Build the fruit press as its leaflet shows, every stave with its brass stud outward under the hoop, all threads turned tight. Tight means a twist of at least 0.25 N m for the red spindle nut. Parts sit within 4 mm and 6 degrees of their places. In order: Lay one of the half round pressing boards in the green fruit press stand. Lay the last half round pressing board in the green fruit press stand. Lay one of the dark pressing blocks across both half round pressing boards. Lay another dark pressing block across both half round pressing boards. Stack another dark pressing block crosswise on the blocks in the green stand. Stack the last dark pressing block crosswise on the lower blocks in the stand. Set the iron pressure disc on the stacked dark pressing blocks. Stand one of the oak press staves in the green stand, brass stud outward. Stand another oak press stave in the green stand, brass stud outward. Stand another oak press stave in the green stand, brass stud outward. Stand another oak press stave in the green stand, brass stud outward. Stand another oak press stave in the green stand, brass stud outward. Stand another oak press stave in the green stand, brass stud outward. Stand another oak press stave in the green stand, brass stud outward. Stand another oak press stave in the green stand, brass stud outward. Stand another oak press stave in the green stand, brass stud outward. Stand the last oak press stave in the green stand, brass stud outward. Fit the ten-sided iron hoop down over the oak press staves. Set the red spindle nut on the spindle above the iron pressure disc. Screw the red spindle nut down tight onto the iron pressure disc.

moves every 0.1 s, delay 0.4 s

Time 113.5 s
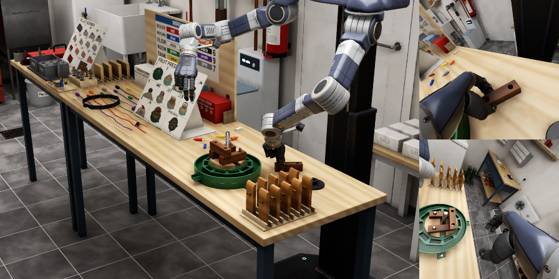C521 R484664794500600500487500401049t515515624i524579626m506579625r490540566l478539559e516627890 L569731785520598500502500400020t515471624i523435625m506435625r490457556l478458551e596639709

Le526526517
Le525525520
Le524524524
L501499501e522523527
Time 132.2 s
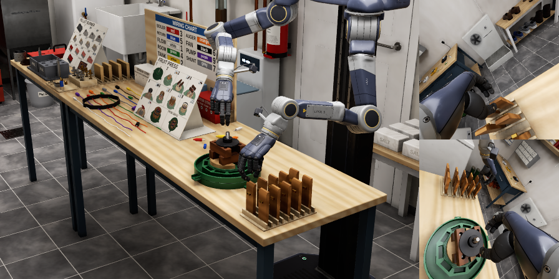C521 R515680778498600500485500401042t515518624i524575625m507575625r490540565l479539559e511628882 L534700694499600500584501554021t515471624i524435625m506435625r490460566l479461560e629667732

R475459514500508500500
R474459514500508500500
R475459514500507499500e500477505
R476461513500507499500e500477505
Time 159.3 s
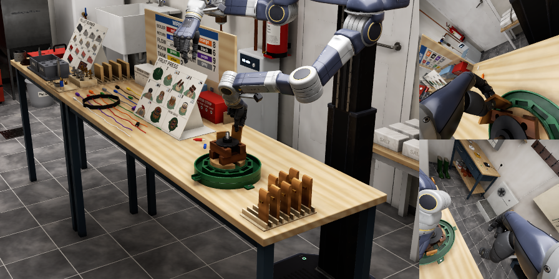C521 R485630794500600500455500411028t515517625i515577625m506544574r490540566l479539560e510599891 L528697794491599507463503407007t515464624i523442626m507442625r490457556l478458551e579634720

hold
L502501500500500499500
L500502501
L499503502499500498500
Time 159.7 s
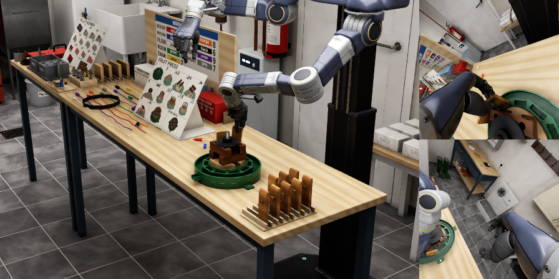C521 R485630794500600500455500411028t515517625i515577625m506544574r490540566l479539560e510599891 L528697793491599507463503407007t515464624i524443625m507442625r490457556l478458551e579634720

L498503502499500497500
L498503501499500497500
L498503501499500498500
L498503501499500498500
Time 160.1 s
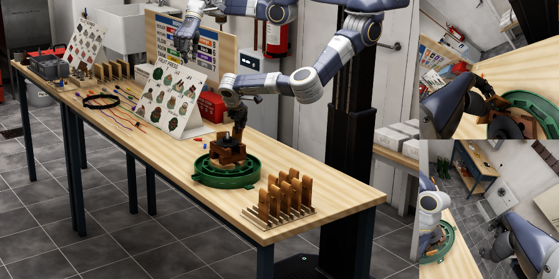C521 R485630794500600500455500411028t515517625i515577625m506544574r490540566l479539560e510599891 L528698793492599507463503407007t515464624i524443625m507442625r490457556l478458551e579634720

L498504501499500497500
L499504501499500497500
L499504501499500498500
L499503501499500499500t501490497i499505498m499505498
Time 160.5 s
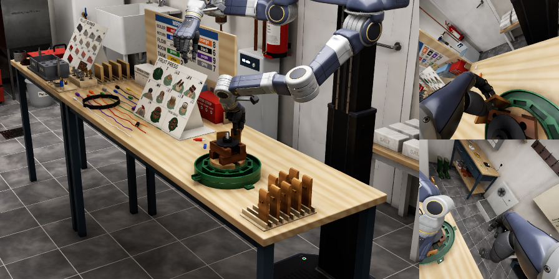C521 R484630794500600500455500411028t515517625i515577625m506544574r490540566l479539560e510599891 L527700794496600505464503407007t515464624i524443625m507442625r490457556l478458551e576634724

Lt500501500i500501500m500501500
Lt500501500i500499500m500499500
Lt500502500i500497500m500497500
Lt500502500i500496500m500496500
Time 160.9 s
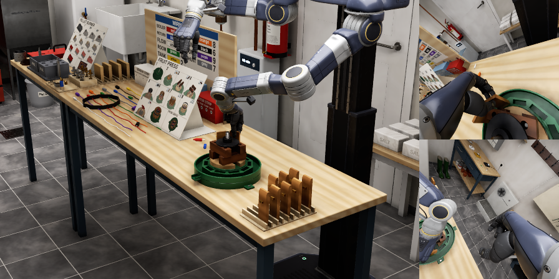C521 R484630794500600500455500411028t515517625i515577625m506544574r490540566l479539560e510599891 L525702795500600503464503407007t515464624i524443625m507442625r490457556l478458551e574634727

hold
Lt500502500r500501502l500501502
Li499499500r500500504l501503503
Lr500501504l501502505
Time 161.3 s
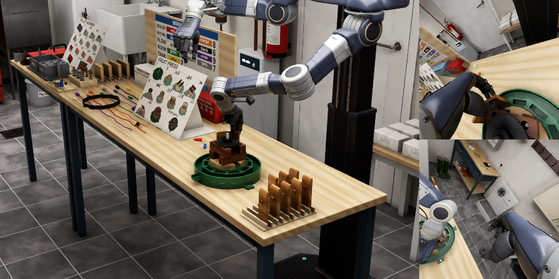C521 R485630794500600500455500411028t515517625i515577625m506544574r490540566l479539560e510599891 L525703795500600503464503407012t515467625i525440625m507440625r490457556l478458551e573634728

Lm499500500r500500503
Ll500500503
Lr500500502
hold
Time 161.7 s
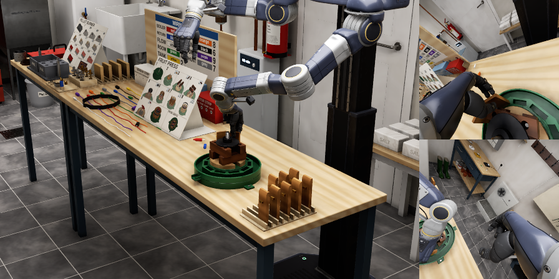C521 R485630794500600500455500411028t515517625i515577625m506544574r490540566l479539560e510599891 L525702795500600503464503407016t515469624i524438625m507438625r490457559l479461554e573634728

L502495499r500501501e497495499
L502486499e497491496
L501473498500498500500r500502502l500500501e499488490
L501462495500494500500r500501503e502485484
L501462487500487500500r500500502l500500502
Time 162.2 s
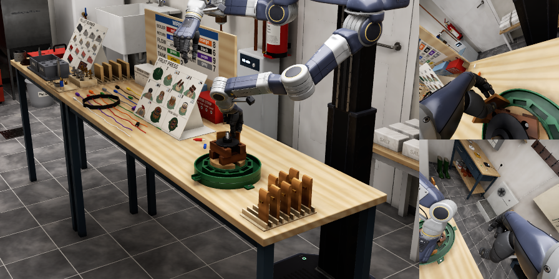C521 R485630794500600500455500411028t515517625i515577625m506544574r490540566l479539560e510599891 L525702795500600503464503407016t515469624i524438625m506438626r490458562l479461557e573634728

L501473478500477500500r500500502
L501487473500471500500
L500497471500469500500l501500500e530500471
L500502472500469500500e530499474
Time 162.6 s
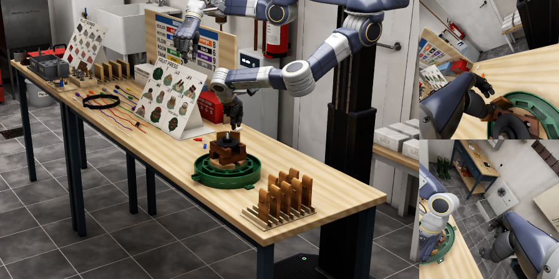C521 R484630794500600500455500411028t515517625i515577625m506544574r490540566l479539560e510599891 L525692794500600503468503405017t515469624i524438625m506438626r490460564l478461558e574629723

L500503472500469500500e530500478
L500503472500469500500e529499481
L500504472500469499500
L500504472500469499500
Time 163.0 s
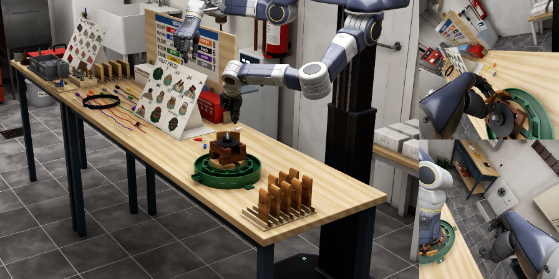C521 R485630794500600500455500411028t515517625i515577625m506544574r490540566l479539560e510599891 L525685783499600502508503400017t515469624i524438625m506438626r490460566l478461560e585627709

L501504471499469500500
L503504470499469500500
L504504469500469500500
L506505468500469500500i500499500m500499500
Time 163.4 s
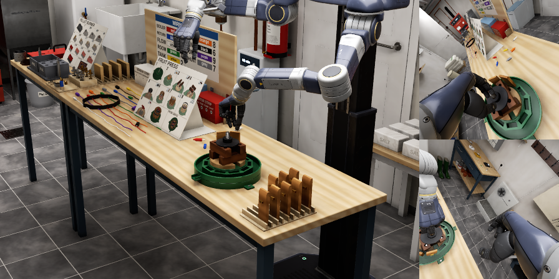C521 R485630794500600500455500411028t515517625i515577625m506544574r490540566l479539560e510599892 L524686770499600502553502415017t515469624i524438625m506438626r490460566l479461559e598627700

L509505466500469500500
L512506463500469499500e529518504
L515507460499469499500e530518506
L520507458499470499500t500501500e533518507
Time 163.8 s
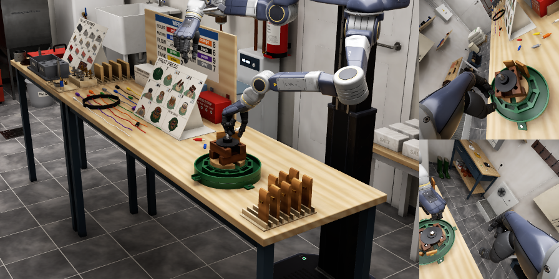C521 R485630794500600500455500411028t515517625i515577625m506544574r490540566l479539560e510599891 L524688756498600501586502449017t515469624i524438625m506438626r490460566l479461559e610628696

L526508456500472499500e537516508
L531508456500475499500i500499500m500499500e539512509
L533508457499478499500e539507509
L533508459499480499500t500501500i500499500m500499500e535504510
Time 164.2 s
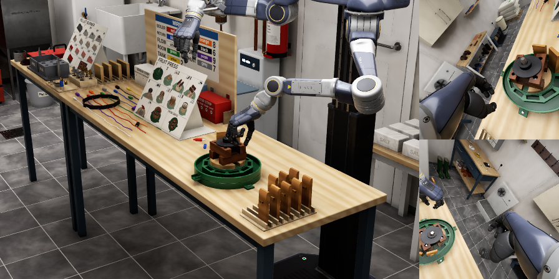C521 R485630794500600500455500411028t515517625i515577625m506544574r490540566l479539560e510599891 L529691740499600500600501494018t515469624i524437625m506437626r490460566l479461559e624636698

L531509462500482499500e531503510
L524510470500486500500e523503509
L516510481500491500500
L508507490500496499500
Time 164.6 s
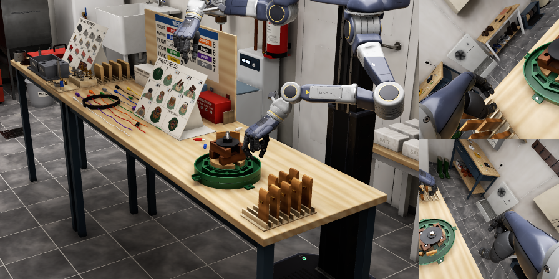C521 R485630794500600500455500411028t515517625i515577625m506544574r490540566l479539560e510599891 L541694720499600500594501533019t515470625i524436625m506436626r490460566l479461559e641642702

L503503497
hold
hold
hold
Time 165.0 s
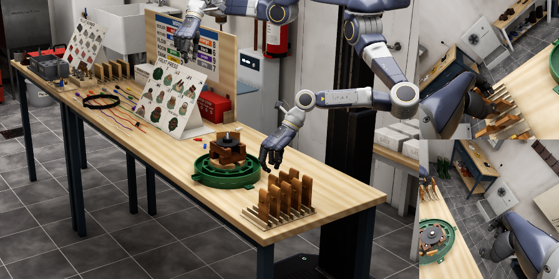C521 R485630794500600500455500411028t515517625i515577625m506544574r490540566l479539560e510599891 L552699707499600500585500553020t514471625i524436625m506436626r490460566l479461559e653643706

hold
L501500501
hold
hold
hold
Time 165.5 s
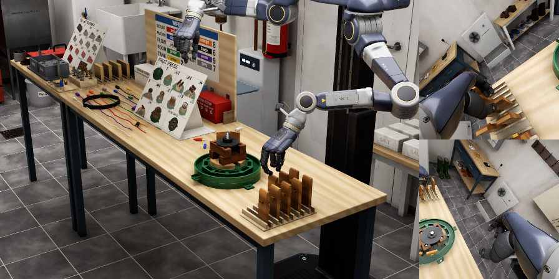C521 R485630794500600500455500411028t515517625i515577625m506544574r490540566l479539560e510599891 L552700706500600500585499553021t514471625i524436625m506435626r490460566l479461559e653643706

L501507501
L501514501500499501500
L501516501
L501514501
L501508501
L501502500
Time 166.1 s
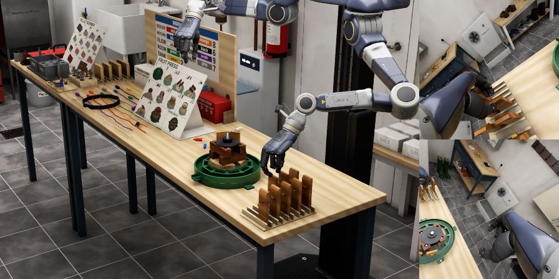C521 R485630794500600500455500411028t515517625i515577625m506544574r490540566l479539560e510599891 L552702706500600501584499553021t514471625i524436625m506435626r490460566l479461559e653644707

hold
Lt501495500i500504500m500505500
Lt501494500i500505500m500506500
Lt500494500i500505500m500506500
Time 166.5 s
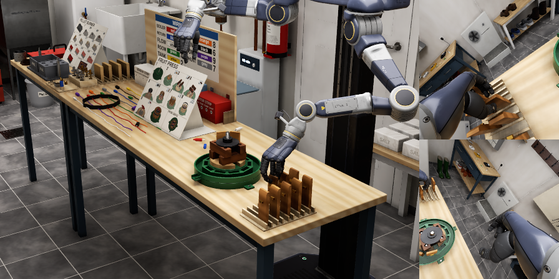C521 R485630794500600500455500411028t515517625i515577625m506544574r490540566l479539560e510599891 L552707706500600501584500554021t514471625i524436625m506435626r490460566l479461559e653646709

Lt500495500i500505500m500506500
Lt500500499i500505500m500501500
Lt500498499i500501500m500502499
Lt501489497i499503499m500505498r500500499l500500499
Lt502481494i498505497m499508496r500500497l500500498
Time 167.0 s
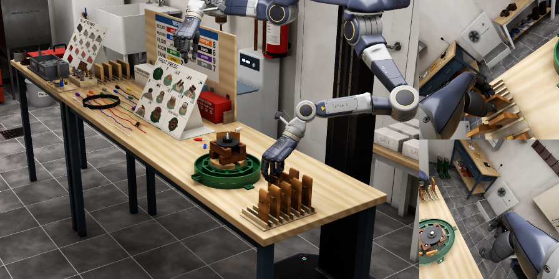C521 R485630794500600500455500411028t515517625i515577625m506544574r490540566l479539560e510599891 L552707706500600501584500554011t515466625i524440625m506441626r490460566l479461559e653646709

Lt502478492i498509496m499510495l501500497
Lr500500497
Lm500510495r500500497l501499497
Lr500500497
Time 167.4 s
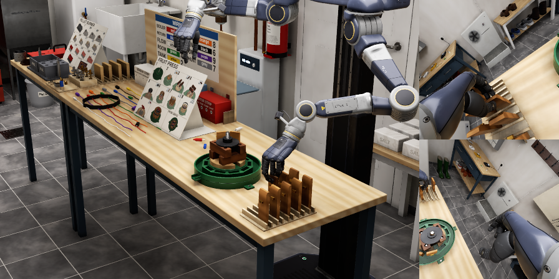C521 R485630794500600500455500411028t515517625i515577625m506544574r490540566l479539560e510599891 L552707706500600500584500554009t515466625i524442626m507442626r490460566l479461559e653646709

Lr500500497l500500498
Lr500500497l500500498
hold
L501498501
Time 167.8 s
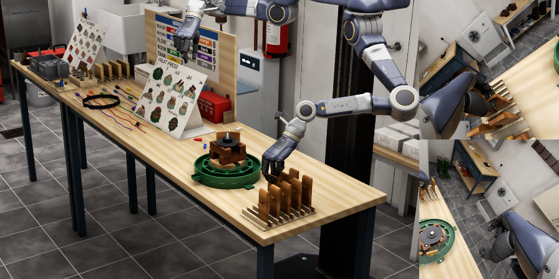C521 R485630794500600500455500411028t515517625i515577625m506544574r490540566l479539560e510599891 L552707706500600500584500554007t515464624i523442625m506443626r490460562l479461556e653646709

L501490501r499499498l500499499
L500481501500502500500
L496474508499509500500
L491472515499518499500r500499499l500499499
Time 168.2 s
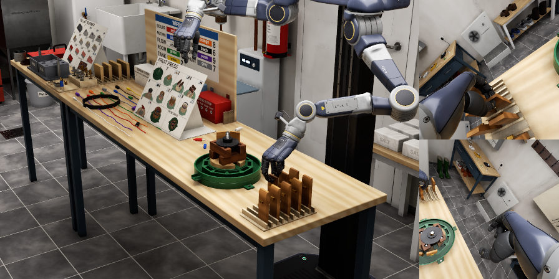C521 R485630794500600500455500411028t515517625i515577625m506544574r490540566l479539560e510599891 L552707706500600501584500554007t515464624i524442625m507443626r491460559l479460553e653646709

L487477520499525499500e485468473
L484484524499529500500e481466474
L484487525499531500500r500498499
L484487524500531500500
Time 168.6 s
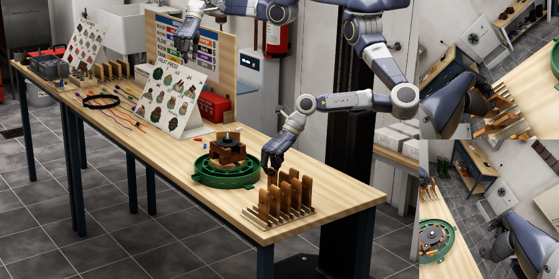C521 R485630794500600500455500411028t515517625i515577625m506544574r490540566l479539560e510599891 L551700708499600500587501549007t515464624i524442625m507443626r490459557l479459552e653643706

L484487524500531501500
L484487525499531501500
L486487526499531501500
L487487526500531501500
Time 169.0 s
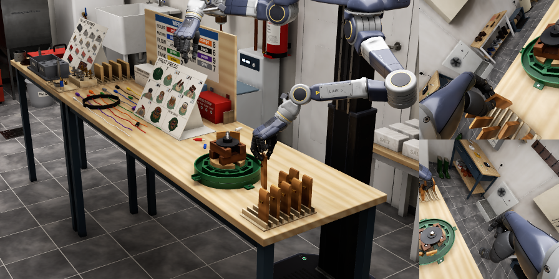C521 R485630794500600500455500411028t515517625i515577625m506544574r490540566l479539560e510599891 L545692717500600498600500508007t515464624i524442625m507443626r490458556l478458551e644629695

L488487526500530501500
L490487526500531501500
L493487527500531501500
L495487527499531501500e472504505
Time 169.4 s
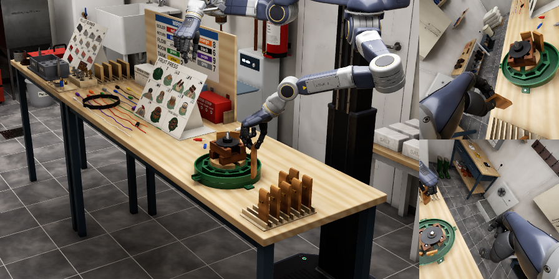C521 R485630794500600500455500411028t515517625i515577625m506544574r490540566l479539560e510599891 L537686728498600497592500461007t515464624i524442625m507443626r490457556l478458551e631615689

L496488527499531501500e469500506
L497488527500531501500e468501508
L499487528500531501500e468501510
L501487528500531501500e467499512
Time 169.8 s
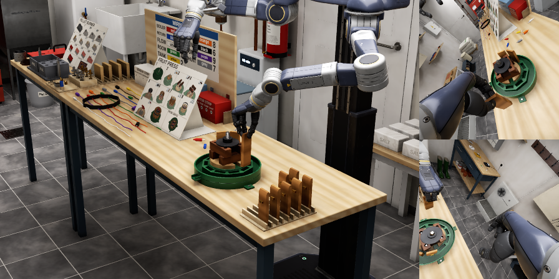C521 R485630794500600500455500411028t515517625i515577625m506544574r490540566l479539560e510599891 L532681740496600497564501424007t515464624i524442625m507443626r490457556l478458551e619616690

L503488528500531501500e467496513
L504488528500531501500
L506488528500530501500
L507489529501530501500e468495519
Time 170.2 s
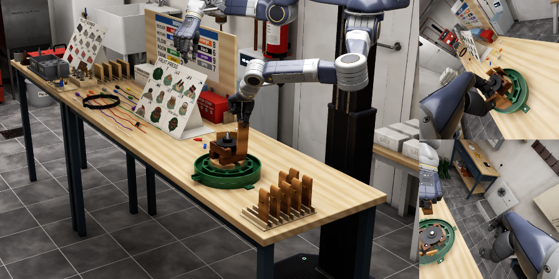C521 R485630794500600500455500411028t515517625i515577625m506544574r490540566l479539560e510599891 L531675752493600499522501402007t515464624i524442625m507443626r490457556l478458551e605616693

L507491529501531501500e467493522
L507493528500531501500e468496525
L507499528501530501500e469499528
L507507528501529501500e471501530
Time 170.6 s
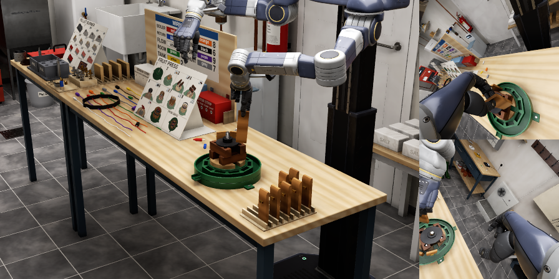C521 R485630794500600500455500411028t515517625i515577625m506544574r490540566l479539560e510599892 L532670765492600503474501403007t515464624i524442625m507443626r490457556l478458551e591614700

L507524523500524500500e477509529
L505539516500518500500e484517526
L503545508500510500500e493521519
L502543502e499520512
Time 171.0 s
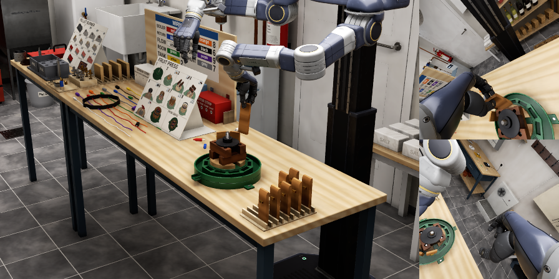C521 R485630794500600500455500411028t515517625i515577625m506544574r490540566l479539560e510599892 L534668778493599508433501426007t515464624i524442625m507443626r490457556l478458551e577612711

L502533499e501515507
L502521499e501511505
L502510499500500501500e501504502
hold
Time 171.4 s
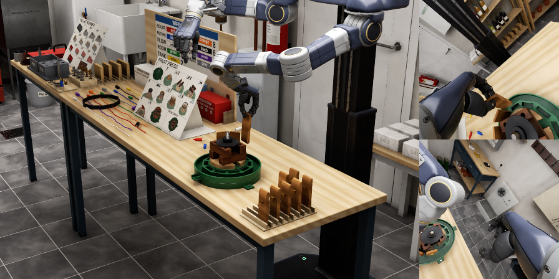C521 R484630794500600500455500411028t515517625i515577625m506544574r490540566l479539560e510599891 L536683786496599510415501448007t515464624i524442625m507443626r490457556l478458551e570619722

Lt501481493m498511495
hold
hold
hold
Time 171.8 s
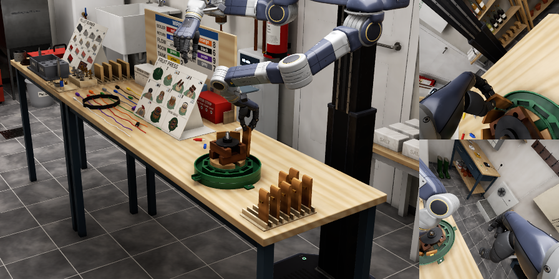C521 R485630794500600500455500411028t515517625i515577625m506544574r490540566l479539560e510599891 L536694785495599510415501448007t515464624i524442625m507443626r490457556l478458551e571624724

hold
L502499499
hold
hold
